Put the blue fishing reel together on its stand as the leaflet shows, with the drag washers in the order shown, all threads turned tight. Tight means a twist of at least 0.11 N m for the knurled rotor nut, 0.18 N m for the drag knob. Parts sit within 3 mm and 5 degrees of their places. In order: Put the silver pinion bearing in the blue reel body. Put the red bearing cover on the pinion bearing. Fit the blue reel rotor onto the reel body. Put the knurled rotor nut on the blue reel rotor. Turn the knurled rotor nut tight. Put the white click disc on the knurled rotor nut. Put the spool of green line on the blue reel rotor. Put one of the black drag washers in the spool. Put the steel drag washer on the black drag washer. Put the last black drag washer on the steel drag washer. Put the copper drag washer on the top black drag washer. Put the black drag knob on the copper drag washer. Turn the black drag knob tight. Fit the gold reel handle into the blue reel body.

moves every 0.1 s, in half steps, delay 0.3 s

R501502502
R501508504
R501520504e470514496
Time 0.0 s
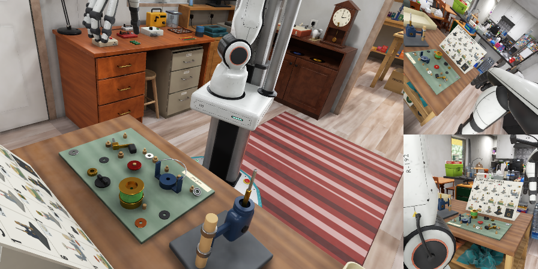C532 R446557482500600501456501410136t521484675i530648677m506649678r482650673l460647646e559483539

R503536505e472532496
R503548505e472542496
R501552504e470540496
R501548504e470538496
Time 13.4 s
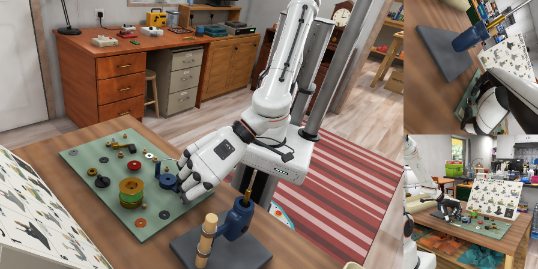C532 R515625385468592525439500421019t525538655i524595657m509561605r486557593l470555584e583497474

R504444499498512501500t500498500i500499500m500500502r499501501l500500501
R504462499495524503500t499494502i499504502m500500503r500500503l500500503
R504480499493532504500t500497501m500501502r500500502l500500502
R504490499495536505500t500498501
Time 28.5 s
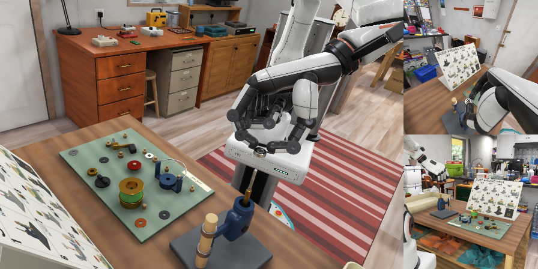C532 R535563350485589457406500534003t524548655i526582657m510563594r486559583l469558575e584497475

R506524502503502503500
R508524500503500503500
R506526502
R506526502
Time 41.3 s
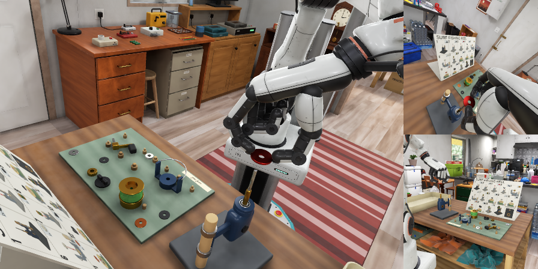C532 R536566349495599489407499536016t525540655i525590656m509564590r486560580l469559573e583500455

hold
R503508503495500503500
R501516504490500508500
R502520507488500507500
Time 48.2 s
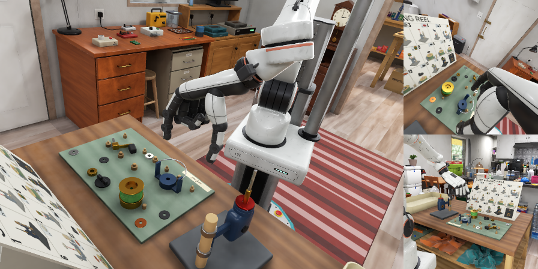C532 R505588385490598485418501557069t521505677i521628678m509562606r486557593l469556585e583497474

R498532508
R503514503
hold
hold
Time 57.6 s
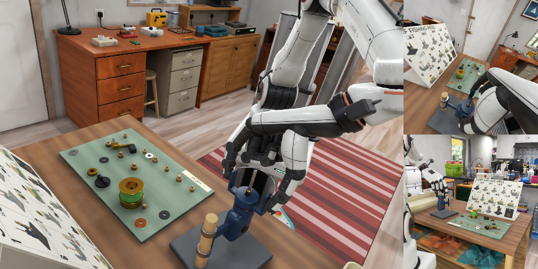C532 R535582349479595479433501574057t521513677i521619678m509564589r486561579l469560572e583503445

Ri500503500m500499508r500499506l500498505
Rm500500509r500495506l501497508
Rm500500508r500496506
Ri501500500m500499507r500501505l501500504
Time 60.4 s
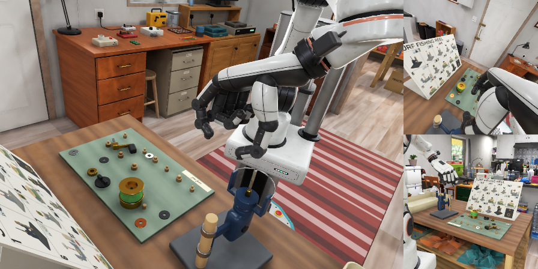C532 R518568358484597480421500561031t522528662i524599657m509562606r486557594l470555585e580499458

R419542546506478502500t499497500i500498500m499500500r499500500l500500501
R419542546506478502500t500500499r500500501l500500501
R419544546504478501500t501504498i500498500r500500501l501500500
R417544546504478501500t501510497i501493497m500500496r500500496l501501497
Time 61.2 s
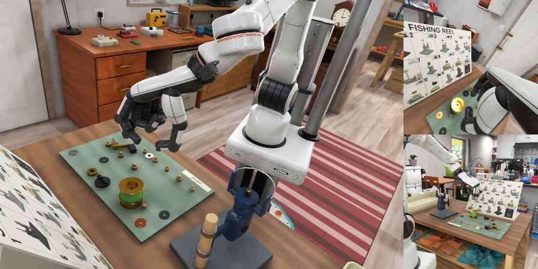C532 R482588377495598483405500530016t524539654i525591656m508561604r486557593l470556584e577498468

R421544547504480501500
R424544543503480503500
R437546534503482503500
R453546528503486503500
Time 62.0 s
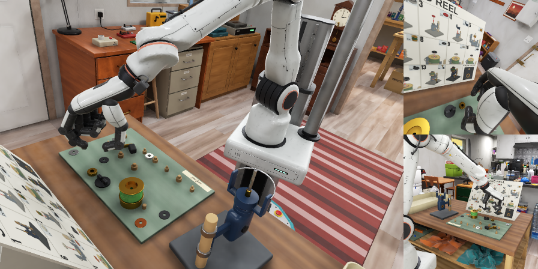C532 R450608394502599489400501498018t524539655i524594656m509562605r486557594l470556585e563501463

hold
hold
hold
R502512499
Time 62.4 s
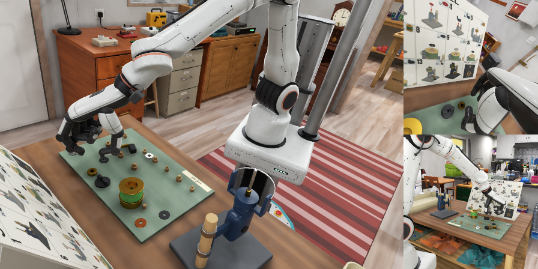C532 R448613395501599489400501497018t524539655i524594656m509562605r486557594l470556585e560502462

R504524495
R502536492499500502500
R502542492501500502500
R504544495
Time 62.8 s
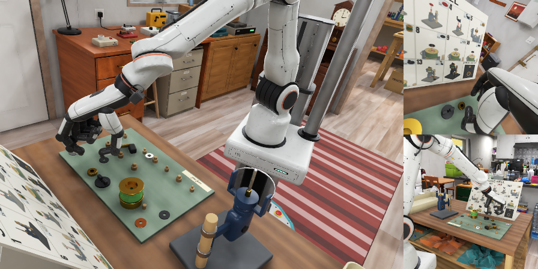C532 R448614395501599489400500497018t524539655i524594656m509562605r486557594l470556585e560502461

R505538497
R504526499
R504516501
R502508501
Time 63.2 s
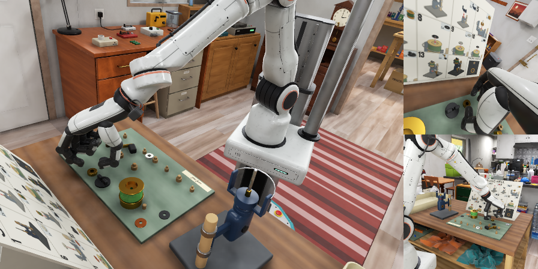C532 R448622393500600490400500497018t524539655i524594656m509562605r486557594l470556585e556504458

hold
R503502503
hold
hold
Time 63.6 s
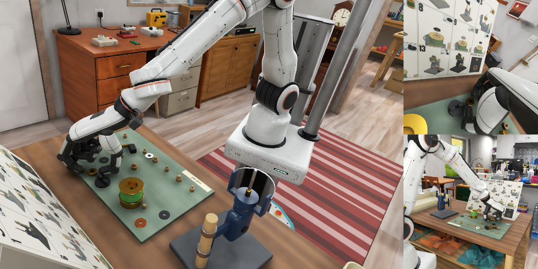C532 R448626393500599490400500497018t524539655i524594656m509562605r486557594l470556585e555505457

hold
Rt500506500i500495500
hold
Ri500495500
R504504501i500495500
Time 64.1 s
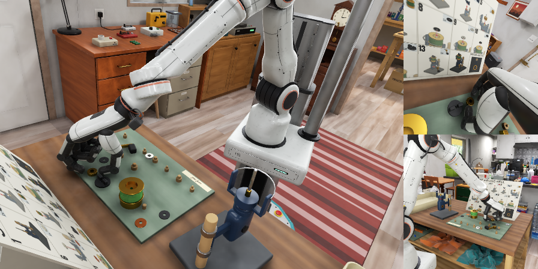C532 R448626393500599490400500497017t524540655i525594656m509562605r486557594l470556585e555505457

hold
Rt500498500i500500501
Rt500499499i500499499r500500499l500500499
Rt501502499i501497499m500500497r500500496l500500497
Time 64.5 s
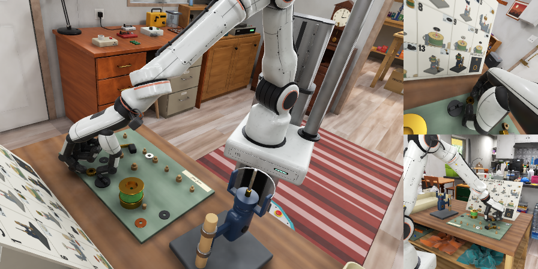C532 R448626393500599490400500497009t524545654i525588656m509562605r486557594l470556585e555505457

Rt501504498i501495498m500500495l501501496
Rt501505499i501494499r500500496l502501496
Rm500500495r500500496l501501496
Rt500505499i500495499m500500496r500500496
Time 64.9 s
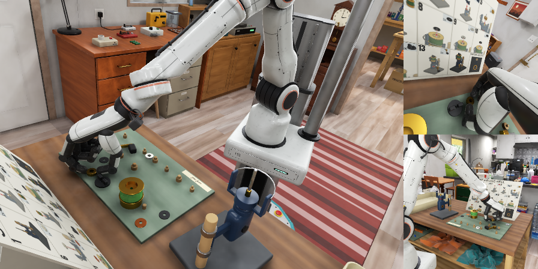C532 R448626393500599490400500497008t525545654i525587656m509562603r486557591l469556583e554505457

Rm500500496r500501496l500501497
Rt500506498m500500496r500501496l500501497
Ri501495498m500500496r500501496l500501497
R504496501m500500496r500501496l500501497
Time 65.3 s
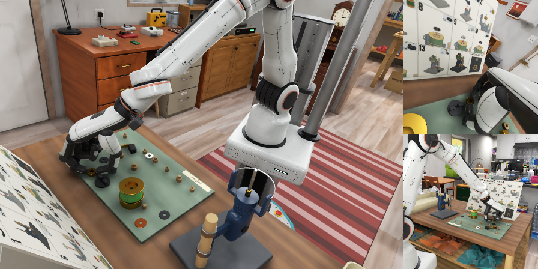C532 R448626393500599490400500497007t524546654i525586656m509562597r486557586l470557578e554505457

R504486501m500501496l500501497
R504468499r499502498
R504452499m500502498
R516442494
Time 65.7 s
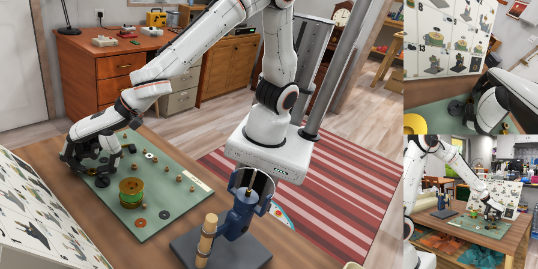C532 R448626393500599490400500497007t524546654i525586656m509562592r486558581l469559574e555505457

R538438483r500502499
R559442473500502500500
R577446463
R586452459
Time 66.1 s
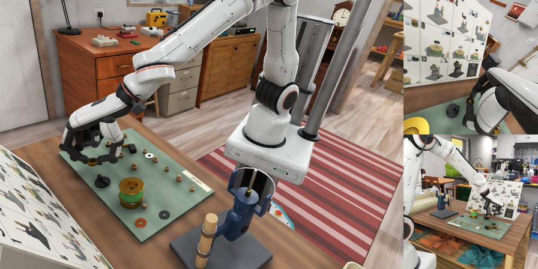C532 R450615392500599490400499497008t524546654i525585656m509564589r486560580l469559573e559503460

R590452458501502498500
R588454458
R589454456501502498500
R589454456
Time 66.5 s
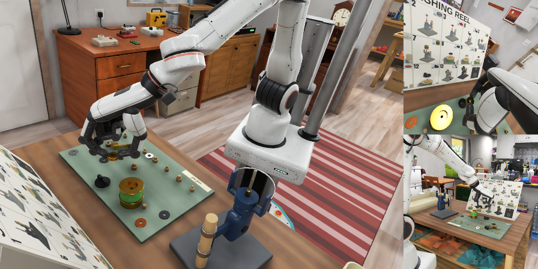C532 R466604384499599489400498498008t524546654i525585656m509564589r486561580l469559572e570499464

R591454457501502496500
R590452458
R588452458
R588454458501500496500
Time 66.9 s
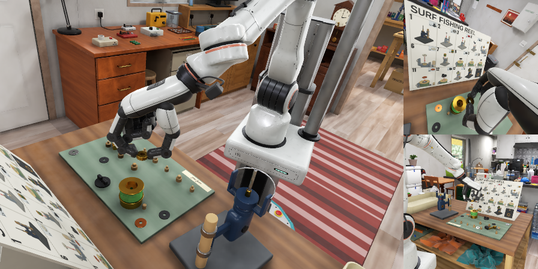C532 R484593375498599489400498501008t524546654i525585656m509564589r486561580l469559572e578498469

R591454457501502496500
R591454457
R591454457501502498500
R586456459t502505498
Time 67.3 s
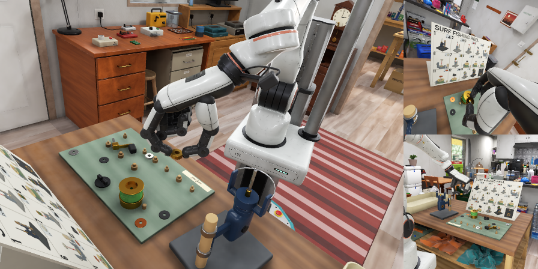C532 R502583366498599490400498502008t524546654i525585656m509564589r486561580l469559572e581497471

R583458461
R574462464501500498500
R565470468
R553480475
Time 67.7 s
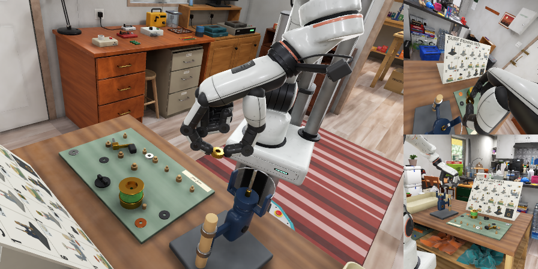C532 R521572357498599490400498504008t524546654i525585656m509564589r486561580l469559572e582497470

R543490481501502498500
R528496489
hold
hold
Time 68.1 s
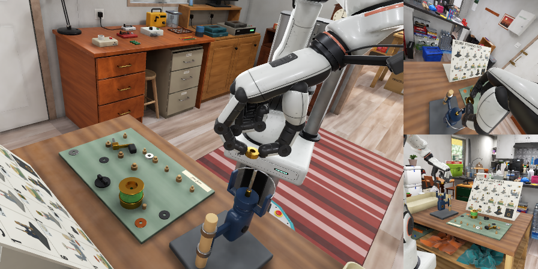C532 R533566350498599490400498505008t525546654i525585656m509564589r486561580l469559572e583498466

R504502501499498498500
hold
R504500501500500500500
hold
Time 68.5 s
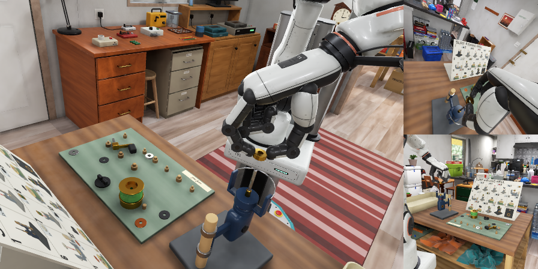C532 R535566349498599490400499505008t525546654i525585656m509564589r486561580l469559572e583498464

hold
R503510503501500498500
R503518503500500494500
R505522504500500494500
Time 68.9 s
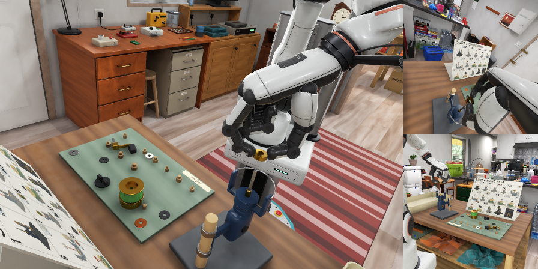C532 R535566349499599490400500505008t525546654i525585656m509564589r486561580l469559572e583498464

R505522504499500496500
R505522504
R503522503
R504522501
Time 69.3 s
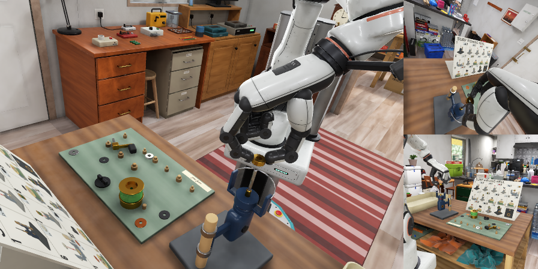C532 R535569349503599490400503505008t525546654i525585656m509564589r486561580l469559572e583498464

R504522501
R504522501
R504522501
R504524501
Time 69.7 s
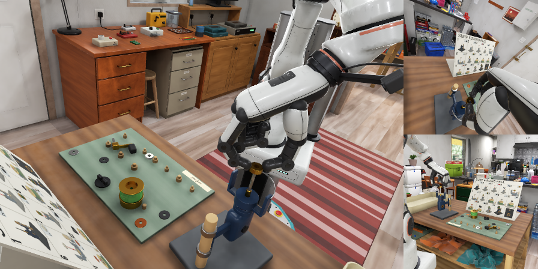C532 R535574350503599490400504505008t525546654i525585656m509564589r486561580l469559572e582498464

R504522501
R503520503
R505516504
hold
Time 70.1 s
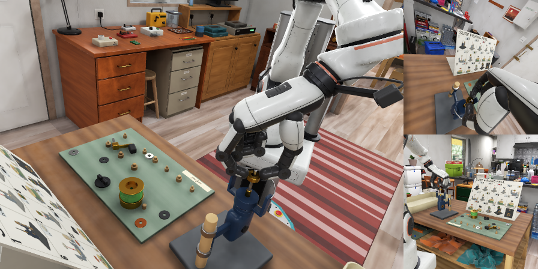C532 R535579349503599489400504505008t525546654i525585656m509564589r486561580l469559572e582498463

hold
hold
hold
Rt501505499i501496499
Rt500502500i500499500
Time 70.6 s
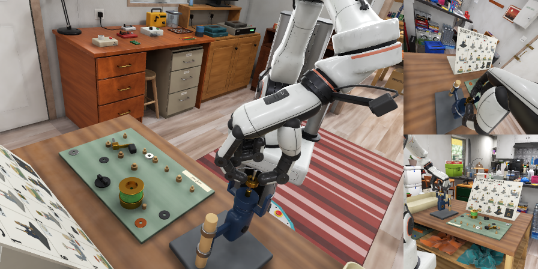C532 R536582350503599489400504505008t525546654i525585656m509564589r486561580l469559572e582498463

Rt500499500i500501500
Rt500498499
Rt500498499i500502499
Rt500495500i499506500m500499505r500498503l501498503
Rm500499508r500496505l500499505
Rm500499508r500497509l501496506
